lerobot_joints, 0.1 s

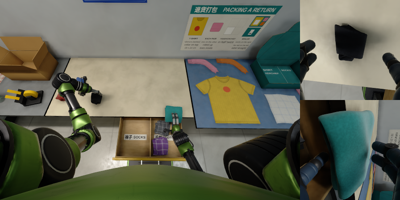R joints -18 -34 107 -12 -46 24, 394 -176 803, 93 0 -37, 37 0 93, 70, tips 0 -44 145, 12 43 146, -12 43 146. L joints 33 18 87 40 -112 65, 547 431 908, 24 6 -97, 0 -100 -6, 110, tips 0 64 146, 12 -63 147, -12 -63 146. Torso joints 678. Base. Head 0 62. Camera 96 1 1665, 47 0 -88, 0 -100 0
{"right_j1.pos": -18.2, "right_j2.pos": -33.8, "right_j3.pos": 106.8, "right_j4.pos": -11.5, "right_j5.pos": -46.4, "right_j6.pos": 24.3, "right_grip.pos": 55, "right_thumb_x.pos": 0.0, "right_thumb_y.pos": -43.9, "right_thumb_z.pos": 145.2, "right_index_x.pos": 11.5, "right_index_y.pos": 42.9, "right_index_z.pos": 146.3, "right_middle_x.pos": -11.5, "right_middle_y.pos": 42.8, "right_middle_z.pos": 146.1, "left_j1.pos": 32.9, "left_j2.pos": 18.0, "left_j3.pos": 87.5, "left_j4.pos": 40.2, "left_j5.pos": -112.0, "left_j6.pos": 65.0, "left_grip.pos": 87, "left_thumb_x.pos": 0.0, "left_thumb_y.pos": 63.7, "left_thumb_z.pos": 145.8, "left_index_x.pos": 11.5, "left_index_y.pos": -62.8, "left_index_z.pos": 146.6, "left_middle_x.pos": -11.5, "left_middle_y.pos": -63.0, "left_middle_z.pos": 146.4, "t1.pos": 678.1, "forward.pos": 0.0, "left.pos": 0.0, "turn_left.pos": 0.0, "pan.pos": 0.0, "tilt.pos": 62.1}

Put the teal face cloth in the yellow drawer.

{"right_j1.pos": -17.7, "right_j2.pos": -33.4, "right_j3.pos": 106.5, "right_j4.pos": -11.2, "right_j5.pos": -46.5, "right_j6.pos": 23.5, "right_grip.pos": 56, "right_thumb_x.pos": 0.0, "right_thumb_y.pos": -44.2, "right_thumb_z.pos": 145.2, "right_index_x.pos": 11.5, "right_index_y.pos": 43.3, "right_index_z.pos": 146.3, "right_middle_x.pos": -11.5, "right_middle_y.pos": 43.1, "right_middle_z.pos": 146.1, "left_j1.pos": 32.9, "left_j2.pos": 18.0, "left_j3.pos": 87.5, "left_j4.pos": 40.2, "left_j5.pos": -112.0, "left_j6.pos": 65.0, "left_grip.pos": 87, "left_thumb_x.pos": 0.0, "left_thumb_y.pos": 63.9, "left_thumb_z.pos": 145.8, "left_index_x.pos": 11.5, "left_index_y.pos": -63.3, "left_index_z.pos": 146.6, "left_middle_x.pos": -11.5, "left_middle_y.pos": -62.5, "left_middle_z.pos": 147.0, "t1.pos": 678.1, "forward.pos": -0.1, "left.pos": -0.1, "turn_left.pos": 0.0, "pan.pos": 0.2, "tilt.pos": 62.1}
